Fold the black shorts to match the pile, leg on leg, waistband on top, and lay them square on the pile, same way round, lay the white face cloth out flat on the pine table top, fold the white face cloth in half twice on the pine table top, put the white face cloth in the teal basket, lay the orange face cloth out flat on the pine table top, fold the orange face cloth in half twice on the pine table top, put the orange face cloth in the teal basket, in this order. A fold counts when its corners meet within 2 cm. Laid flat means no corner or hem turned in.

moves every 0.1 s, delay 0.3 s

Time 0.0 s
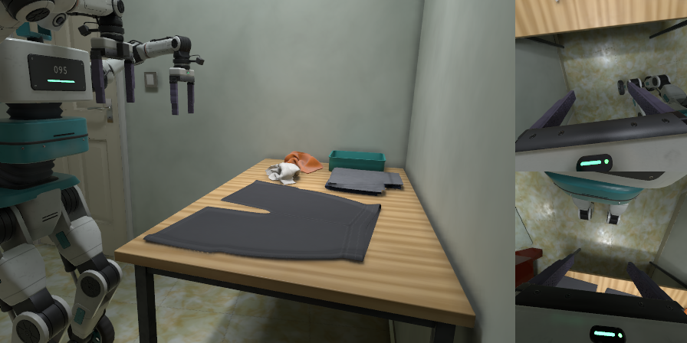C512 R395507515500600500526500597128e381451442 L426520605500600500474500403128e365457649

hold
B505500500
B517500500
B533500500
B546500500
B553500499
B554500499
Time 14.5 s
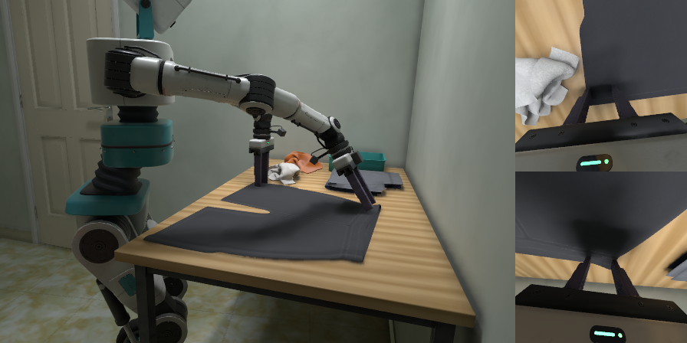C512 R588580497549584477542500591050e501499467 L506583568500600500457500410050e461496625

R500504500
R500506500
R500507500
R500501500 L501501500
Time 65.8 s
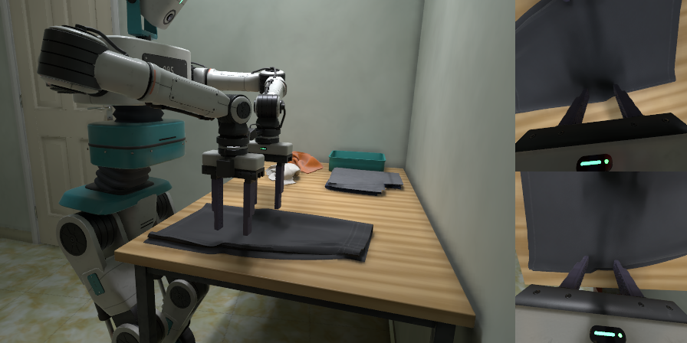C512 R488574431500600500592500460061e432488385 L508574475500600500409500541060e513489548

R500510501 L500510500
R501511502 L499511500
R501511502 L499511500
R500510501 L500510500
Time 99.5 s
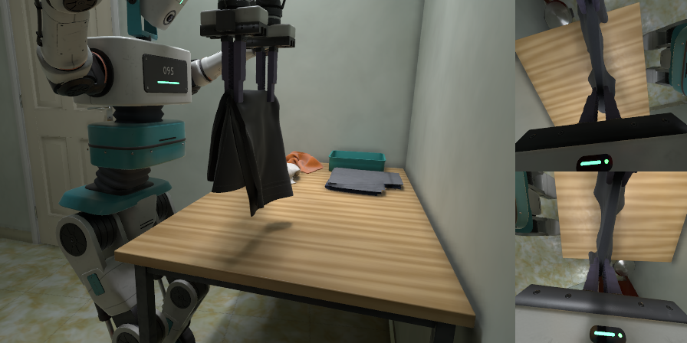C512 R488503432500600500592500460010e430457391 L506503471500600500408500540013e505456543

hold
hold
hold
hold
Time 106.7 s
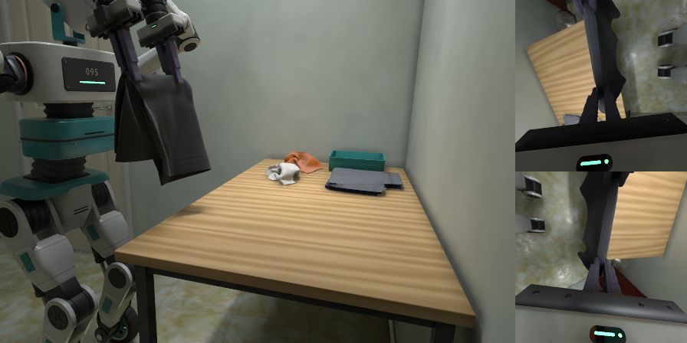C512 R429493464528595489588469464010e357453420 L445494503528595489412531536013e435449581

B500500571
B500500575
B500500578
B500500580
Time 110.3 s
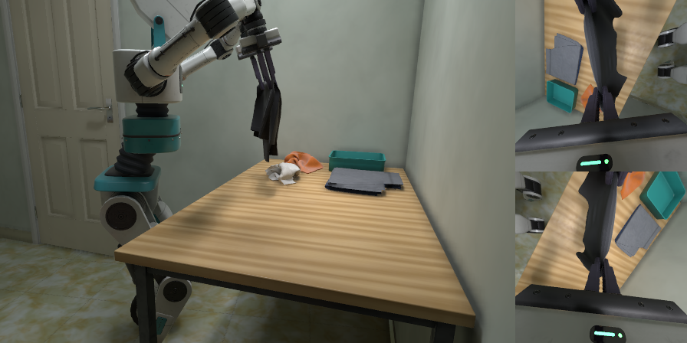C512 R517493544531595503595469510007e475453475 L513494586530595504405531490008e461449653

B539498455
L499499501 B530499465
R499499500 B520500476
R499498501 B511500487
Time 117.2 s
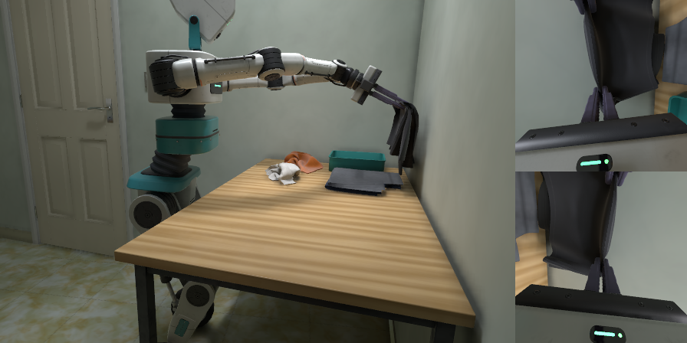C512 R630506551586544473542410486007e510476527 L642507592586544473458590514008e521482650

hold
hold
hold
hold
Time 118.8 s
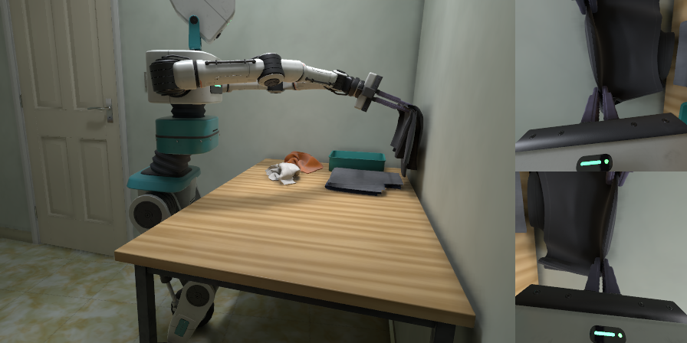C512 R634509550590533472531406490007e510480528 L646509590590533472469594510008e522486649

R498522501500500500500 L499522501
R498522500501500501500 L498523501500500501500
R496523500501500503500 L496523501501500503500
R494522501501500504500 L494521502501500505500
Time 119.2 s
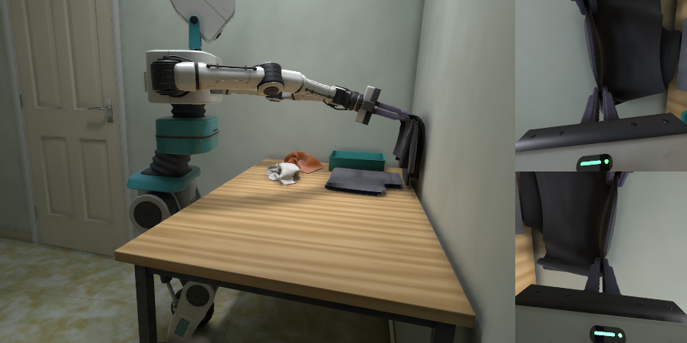C512 R635518550592527471526404492007e510487530 L647518590592527471474596508009e522495649

R491522503501500505500 L491521503502500505500
R488521503502500506500 L488521504502500505500
R485517504502500506500 L485519505502500506500
R483513505502500506500 L482514506502500506500
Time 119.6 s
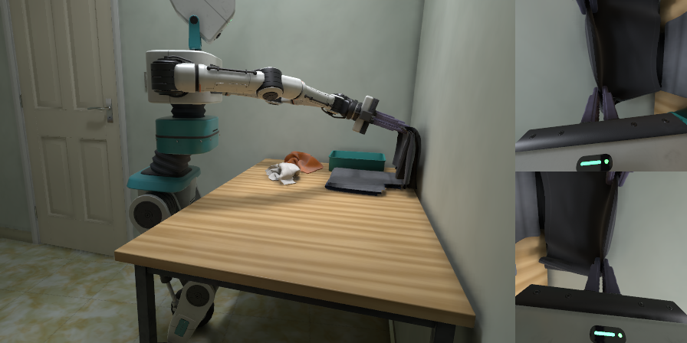C512 R633528550591532472530405491007e510491529 L645528590590532471470595509008e521499649

R480511506502500506500 L480510506502500506500
R479508506501501505500 L479508506501500505500
R481505505501501504500 L481505506501500504500
R483503505501500504500 L484503506501500504500
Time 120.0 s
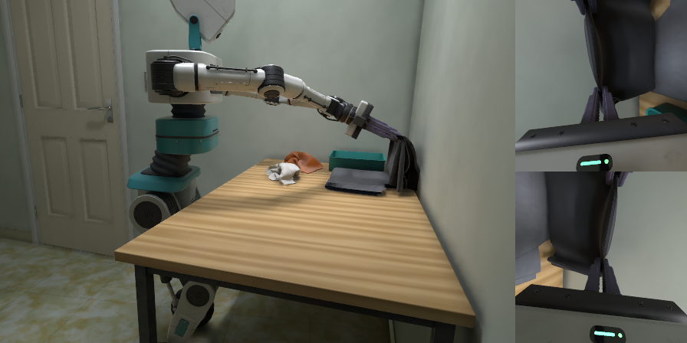C512 R626536553587540473539409488007e511489525 L638535593587540473462592512008e519499654

R488501503 L488501504501500503500
R492500502 L492500502
R496501501500500501500 L496501501
hold
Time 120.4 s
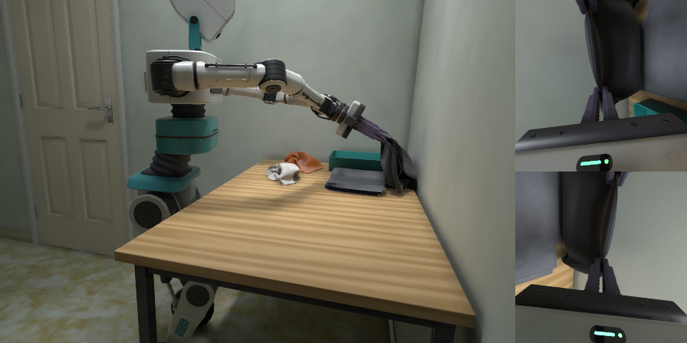C512 R618537555585546474544411486007e512485520 L631537595585546473456589514008e517498662

hold
hold
hold
hold
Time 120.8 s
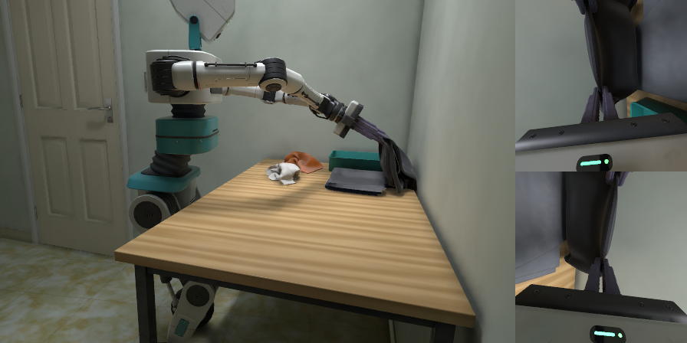C512 R617538555585547474545412486007e512484519 L629538596584546473456589514008e516498663

hold
R499494500 L500494500501500501500
R499488501501501501500 L500488501e502486500
R499480500501501502500 L499480501500500502500e502482501
R498474501500500502500e498481498 L497474501500500502500
R495468501500500503500 L495468501501500503500
R493463501501500503500 L493463502501500503500
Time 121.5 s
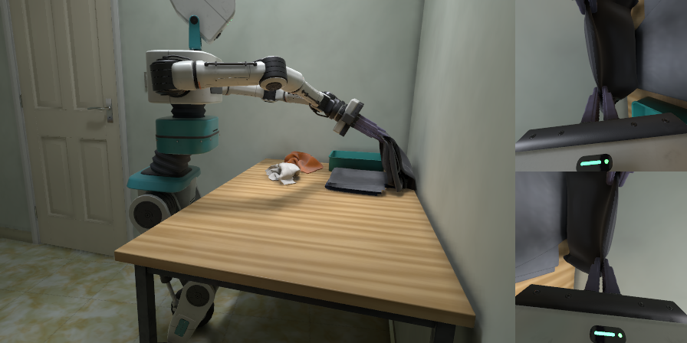C512 R616535556584547474545412486007e512483519 L629535596584547474455588515008e517495663

R491463501502500504500 L491463502501500504500
R489464500501500505500 L488463501502499505500
R483467497501499506500 L482467497502498505500
R479470492502498506500 L477470492502498506500
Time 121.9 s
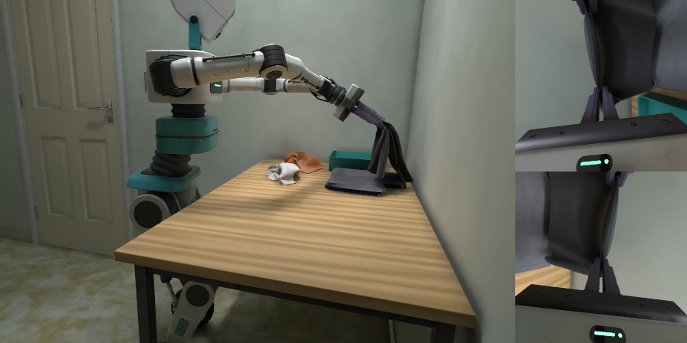C512 R615522556582551474549414485007e511474518 L627522596582551474451586515008e516486664

R476473487502498506500 L474474489502499506500
R474477485501499506500 L472477486502499506500
R473481484501499506500 L470481485502498506500
R472484483502499506500 L469482484502498506500
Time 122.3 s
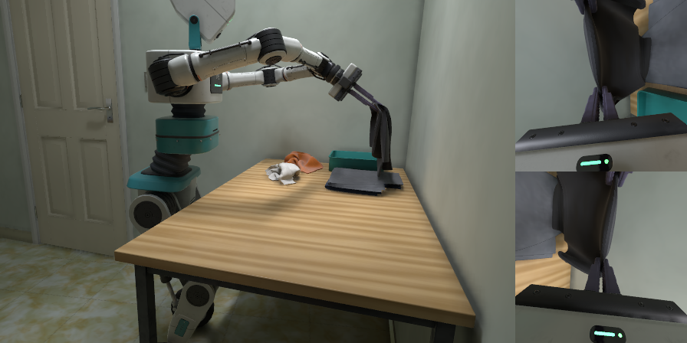C512 R608507555578558477556419484007e509464511 L620508595578558477444582516008e516477665

R472487481502499507500 L469484482501498507500
R471489479503498507500 L469486481501498507500
R471492478503498507500 L468488480502499507500e500482486
R471492476503499506500 L468488479502499506500e500481485
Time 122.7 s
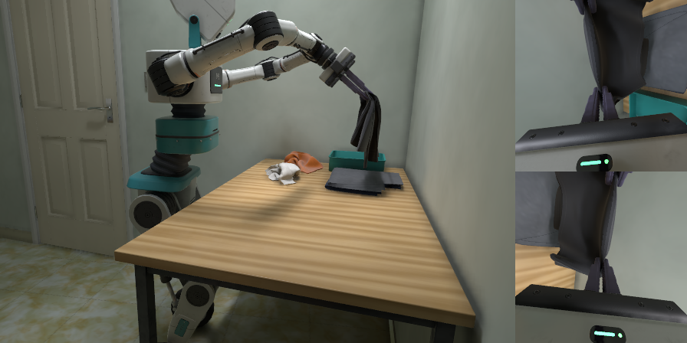C512 R596499548573565481563424483007e505456499 L607499589573565480437576517008e515470662

R470493476503499506500 L469488479502498506500
R470493475503499506500 L469490479501498506500
R470495474502499507500 L469491478501499506500
R471495474502499507500 L469491478501499506500
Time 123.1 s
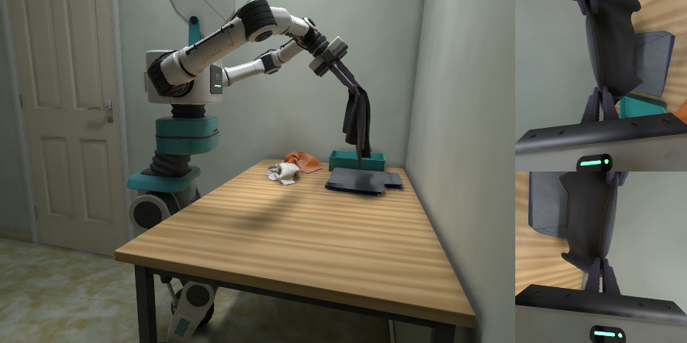C512 R583494539568572486570431482007e499452484 L593493580567573484430569517008e515463657

R471496474503499507500 L469492478502498506500
R471497474503499507500 L469493478502498507500
R471497475503499507500 L470493477502498507500e497486476
R472498478503499507500 L470495478501498507500e496486475
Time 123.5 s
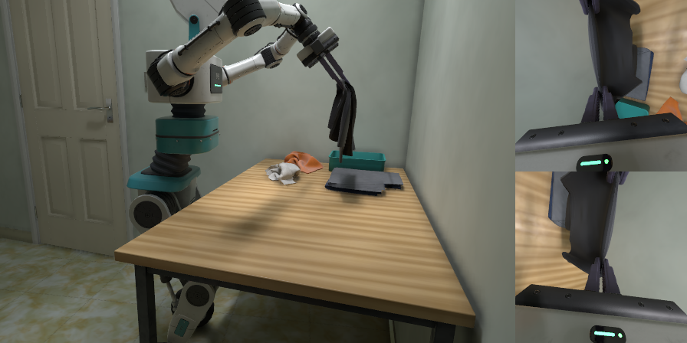C512 R570491529562578491576438481007e491452471 L579489571560579486423562517008e516457649

R474500482507499507500e480506477 L472497480501499507500
R478504486511498506500 L476498482501499507500
R482510490513498504500 L479499484501499506500
R484516492515498503500 L481500485501499505500
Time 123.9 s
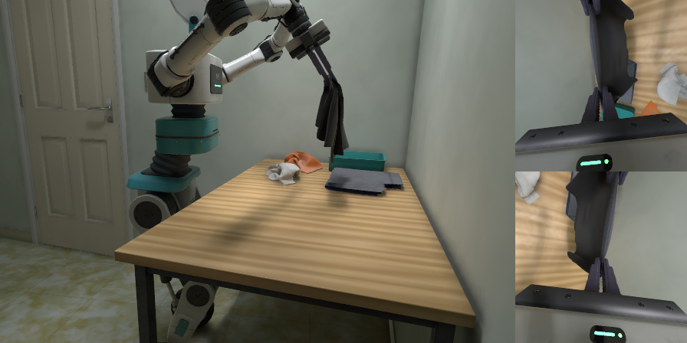C512 R557490519554584497582446480006e483454459 L565487560552585490417553516008e515451638

R485520494516498503500 L484500487501500505500
R487524494516498503500 L486499488501500505500
R490525496514498502500 L488500491500500504500
R492522498512498502500 L490499493500499503500
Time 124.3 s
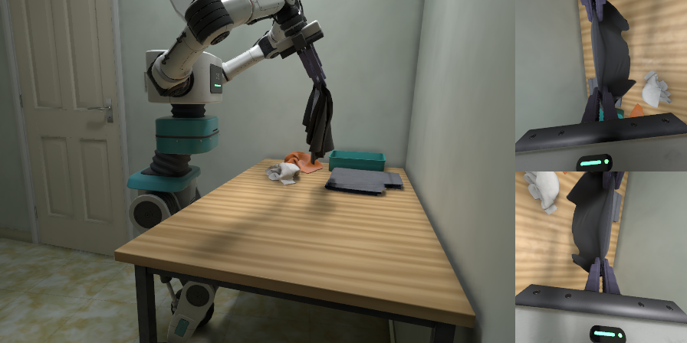C512 R548494514549586515586456473006e473462448 L555486554544589492412545516008e514449629

R494517499509499502500 L493499496500499503500
R496512499506500501500 L497498498
R498507498502500501500 L499498500
hold
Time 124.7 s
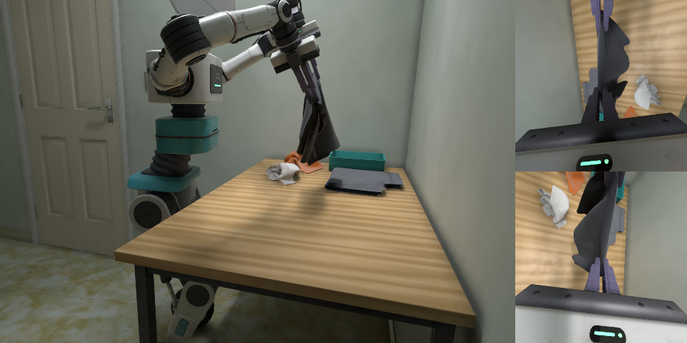C512 R544504513546582535588465467006e462473439 L550487549538592493409539516008e513448624

hold
hold
hold
hold
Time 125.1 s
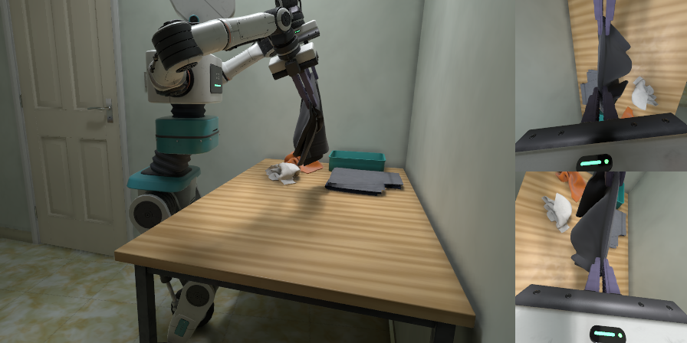C512 R543507513545580540588467466006e459476438 L548487548537593494409537516008e513448623

hold
hold
hold
hold
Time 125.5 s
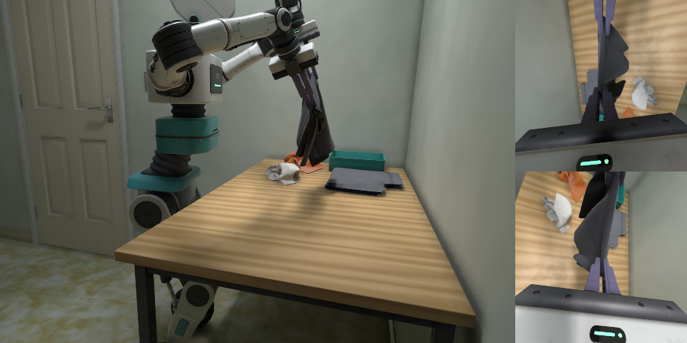C512 R543507513545580540588467466006e459476438 L548487548537593494409537516008e513448623

hold
hold
hold
hold
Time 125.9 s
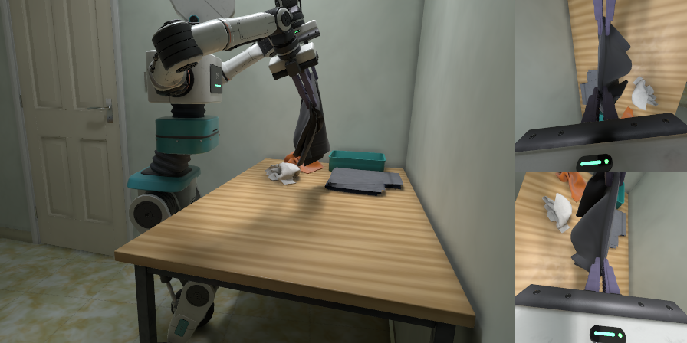C512 R543507513545580540588467466006e459476438 L548487548537593494409537516008e513448623

hold
hold
hold
hold
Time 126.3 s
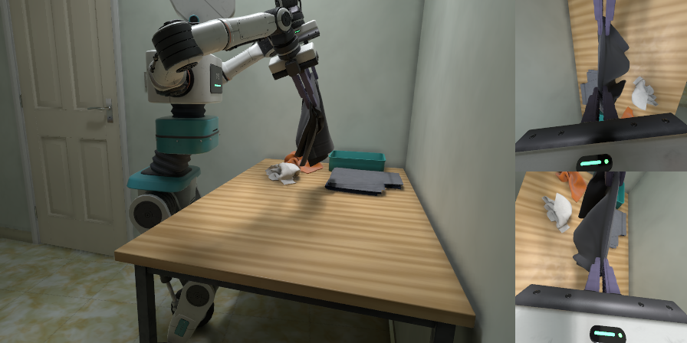C512 R543507513545580540588467466006e459476438 L548487548537593494409537516008e513448623

hold
hold
hold
hold
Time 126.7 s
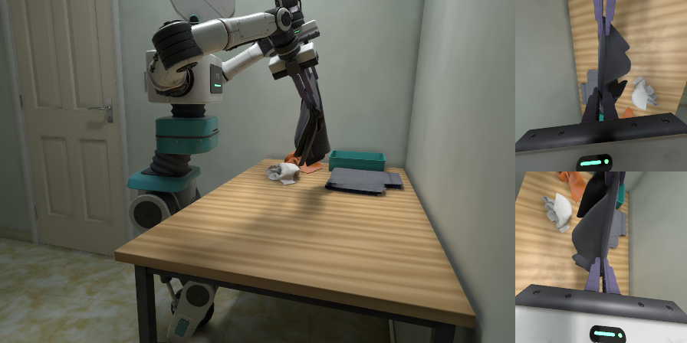C512 R543507513545580540588467466006e459476438 L548487548537593494409537516008e513448623

hold
hold
hold
hold
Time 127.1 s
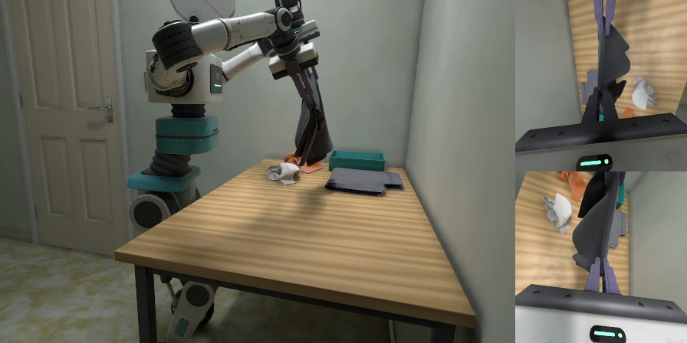C512 R543507513545580540588467466006e459476438 L548487548537593494409537516008e513448623

hold
hold
hold
hold
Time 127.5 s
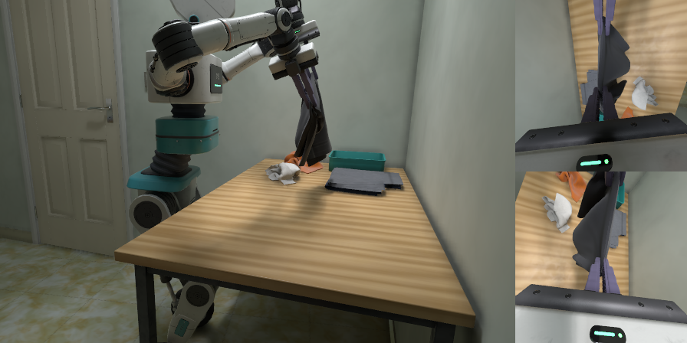C512 R543507513545580540588467466006e459476438 L548487548537593493409537516008e513448623

hold
hold
hold
hold
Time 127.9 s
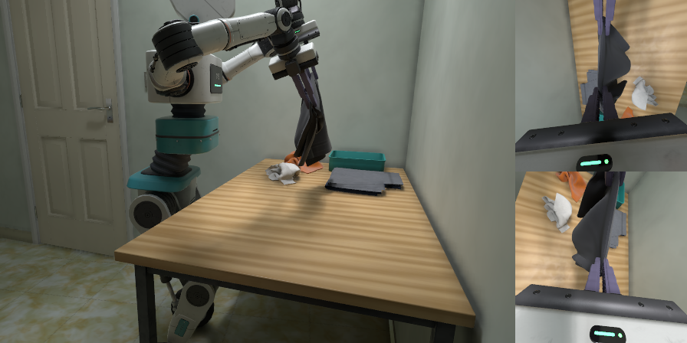C512 R543507513545580540588467466006e459476438 L548487548537593494409537516008e513448623

hold
hold
hold
hold
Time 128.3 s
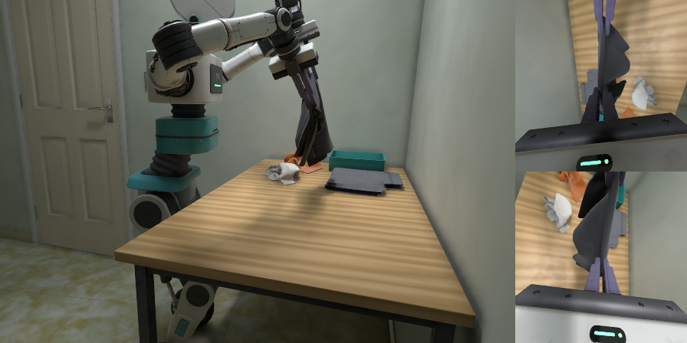C512 R543507513545580540588467466006e459476438 L548487548537593493409537516008e513448623

hold
hold
hold
hold
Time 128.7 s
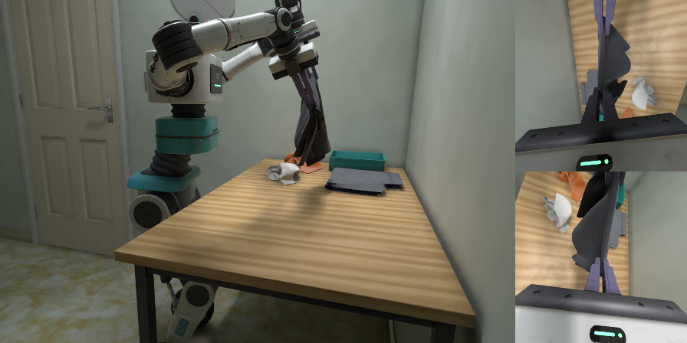C512 R543507513545580540588467466006e459476438 L548487548537593494409537516008e513448623

hold
R501502500
R501502502
R501502503
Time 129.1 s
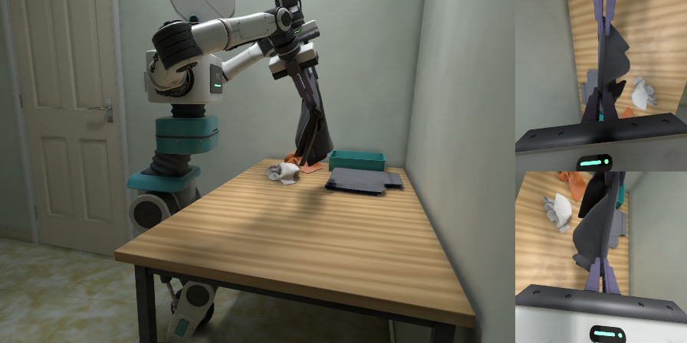C512 R543507513545580540588467466006e459476438 L548487548537593493409537516008e513448623

R501502504
R501502504
R501501504500500500515 L501499501500500500500
R501501503
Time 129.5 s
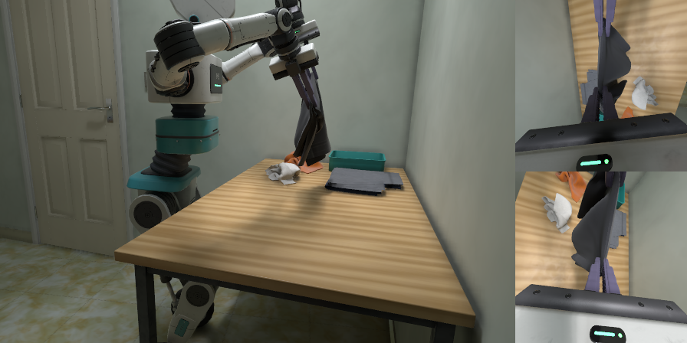C512 R543507514545580540588467466006e460476438 L549487548537593494409537516008e513448623

R501502503500500500532
R500503504
R500502503
R499499498502499501500
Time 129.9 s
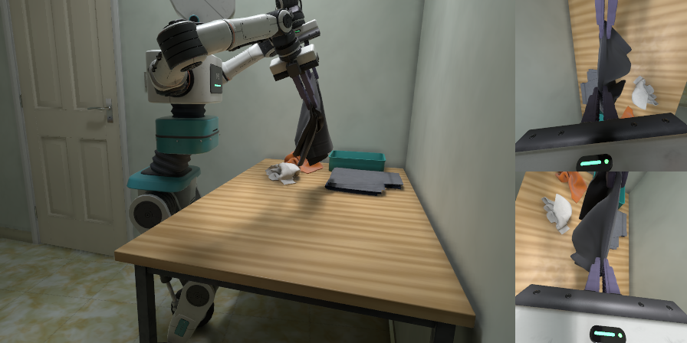C512 R543508516545580540588467466009e462475439 L549486548537593494409537516008e513448623

R498497492504499501500
R496496486507498501500
R493496482510497502526
R491498479513496503500
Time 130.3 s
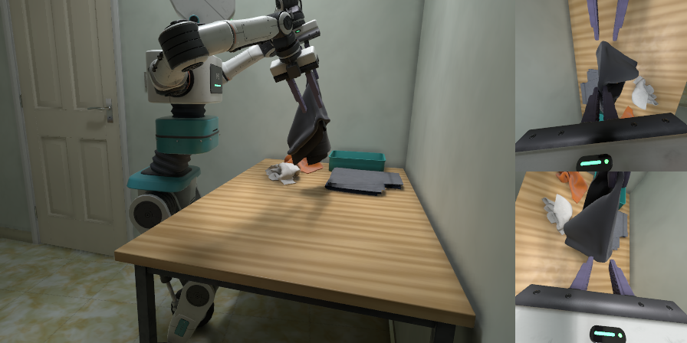C512 R543508516544580541589468466038e462476439 L549486549537593494409537516008e513448623

R491500478514496503500
R491505477515495503500
R490512478515495502500
R490521479515495502500
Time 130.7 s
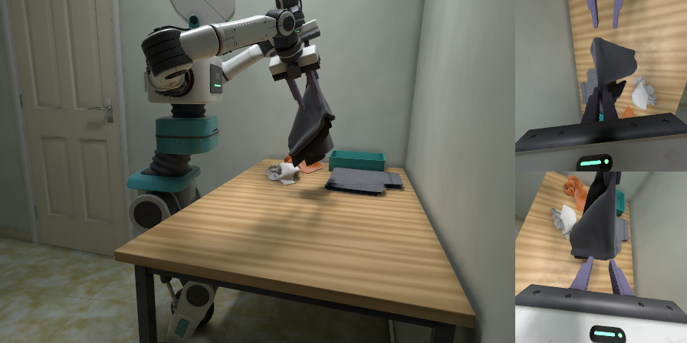C512 R541507509540574554591476466038e453480435 L549486548537593494409537516008e513448623

R489527480515495502500
R490530484515495501500
R491531488515495501500
R492530494515494501500
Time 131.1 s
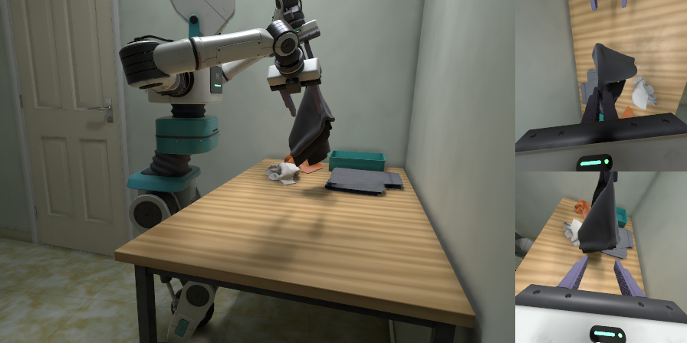C512 R536512499533561572594486468064e442486433 L549486548537593494409537516008e513448623

R493529500515494500500
R495528506514495500500
R496526511514495499500
R497523514513496499500e521509503
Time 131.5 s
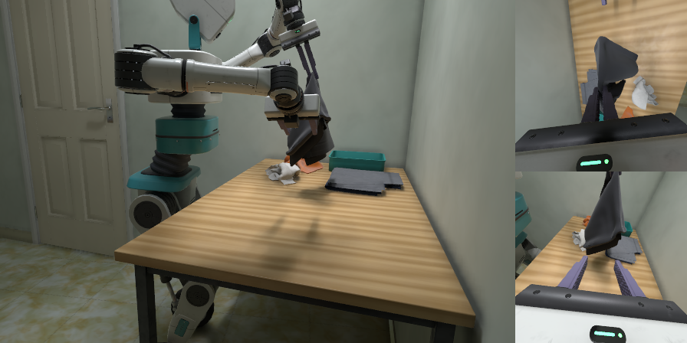C512 R532525494526543587596495473064e440489433 L549486548537593494409537516008e513448623

R498520514511496499500e519509504
R500514512508497499500
R499510509505498500500
R499505505503499500500
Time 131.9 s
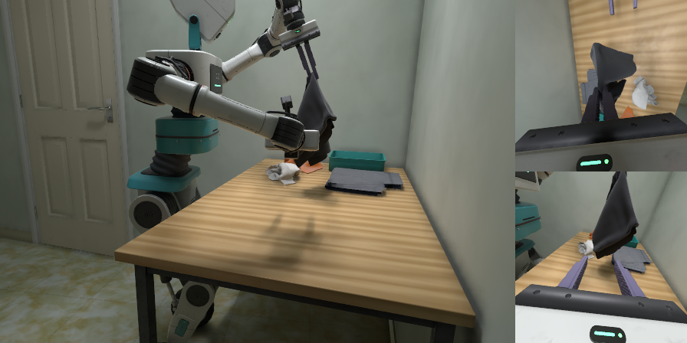C512 R530537498520523595598499480064e447493434 L549487548537593494409537516008e513448623

hold
hold
hold
hold
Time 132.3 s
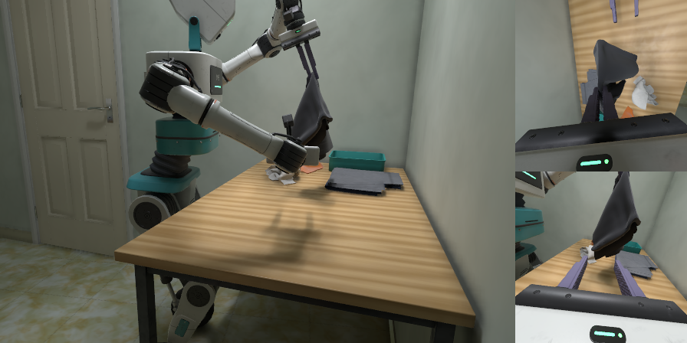C512 R530541502517514598599500483064e452497435 L549486548537593494409537516008e513449623

hold
hold
hold
hold
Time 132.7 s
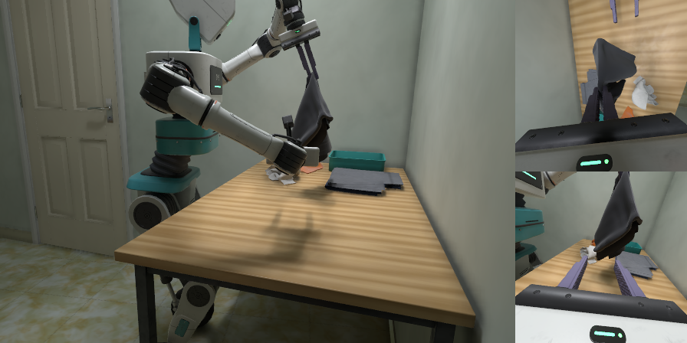C512 R530541502517513598599500483064e453497435 L549486548537593494409537516008e513449623

hold
hold
hold
hold
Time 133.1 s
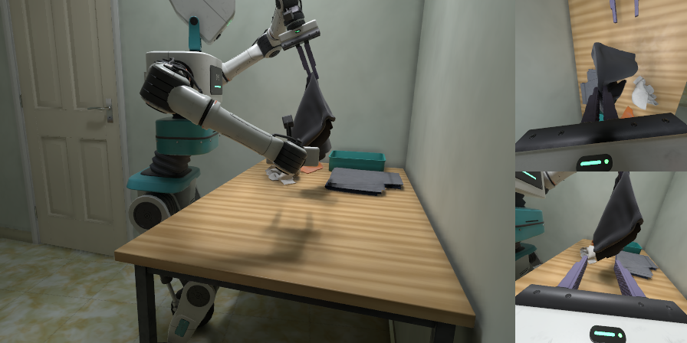C512 R530541502517514598599500483064e452497435 L549486548537593494409537516008e513449623

hold
hold
hold
hold
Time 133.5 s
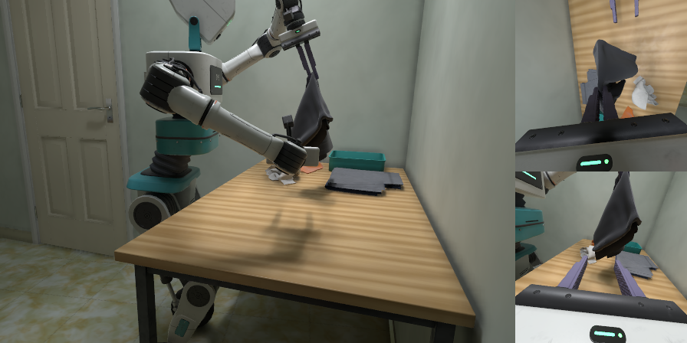C512 R530541502517514598599500483064e452497435 L549486548537593494409537516008e513449623

hold
hold
hold
hold
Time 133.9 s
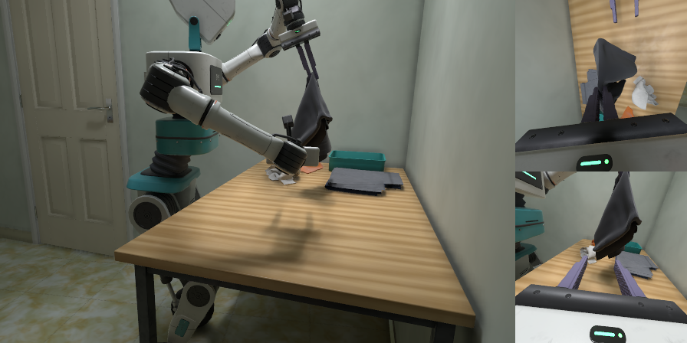C512 R530541502517514598599500483064e452497435 L549486548537593494409537516008e513449623

hold
hold
hold
hold
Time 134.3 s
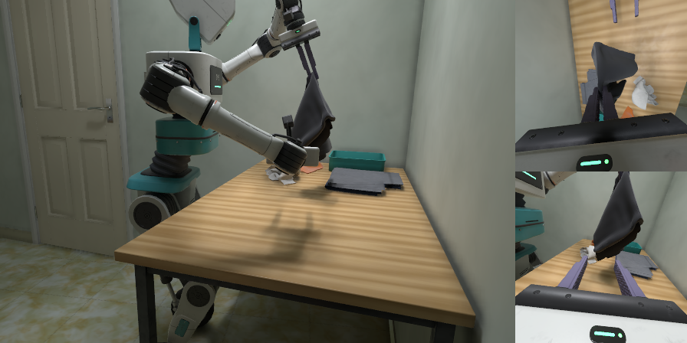C512 R530541502517514598599500483064e452497435 L549486548537593494409537516008e513449623

hold
hold
hold
hold
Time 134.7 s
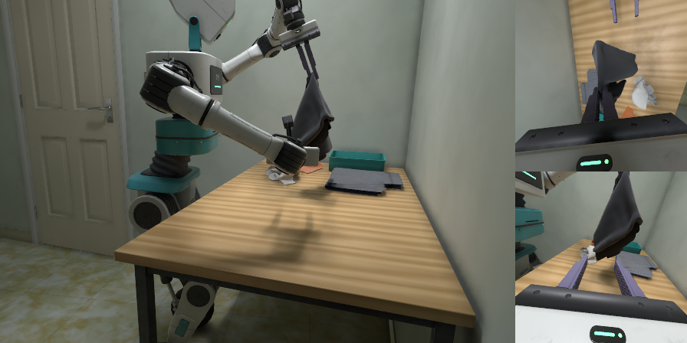C512 R530541502517514598599500483064e452497435 L549486548537593494409537516008e513449623

hold
hold
R502499502500500500505
R504499505500500500516
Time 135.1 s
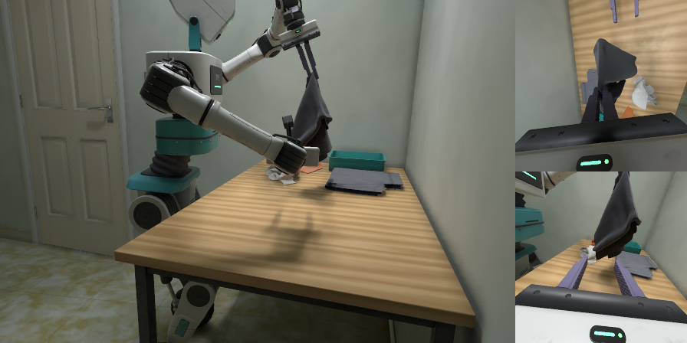C512 R530541502517514598599500483064e452497435 L549486548537593494409537516008e513449623

R506498508501501500500
R507498510501501500532
R508498513501501500500
R509497516502501500527
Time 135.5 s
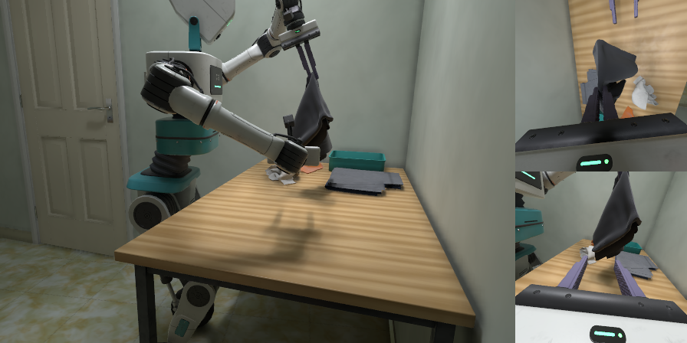C512 R531541503517514598599500483064e453497436 L549486548537593494409537516008e513449623

R510497517502502499500
R509498518502502499512
R506498518
R505499518501501500500
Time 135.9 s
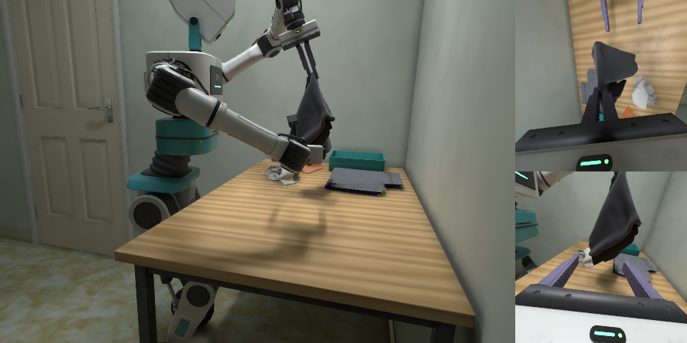C512 R535540508518511598598500482112e456498436 L549486548537593494409537516008e513449623

R505499518
R505499519
R504499520
R503499519
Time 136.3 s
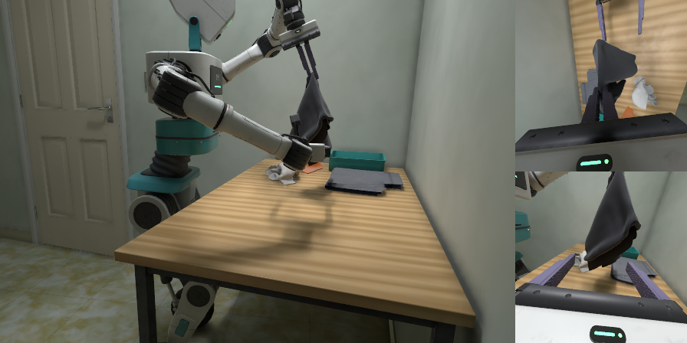C512 R538539516520509598598500480124e458500437 L549486548537593494409537516008e513449623

R501499518
R499499518
R494499516
R488498513
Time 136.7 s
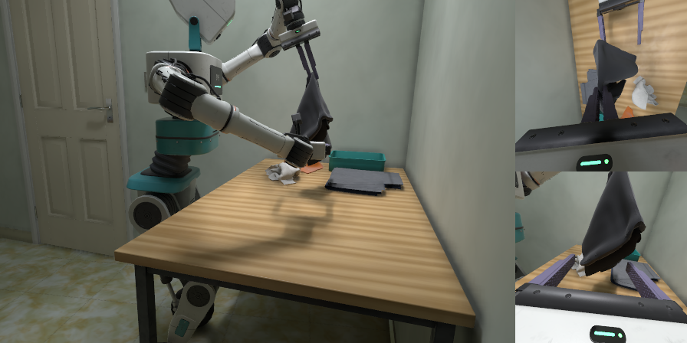C512 R540539525520509598598500480124e461501439 L549486548537593494409537516008e513449623

R484497509
R482497506e490494496
R481497505
R481497505
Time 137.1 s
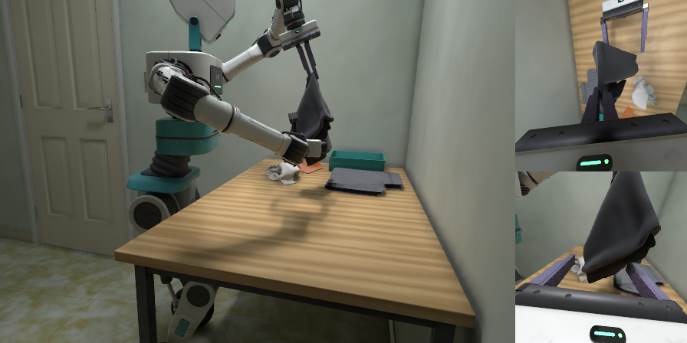C512 R538538532520509597598500479124e461501438 L549486548537593494409537516008e513449623

R483498503
R486497503
R490498502
R493499501
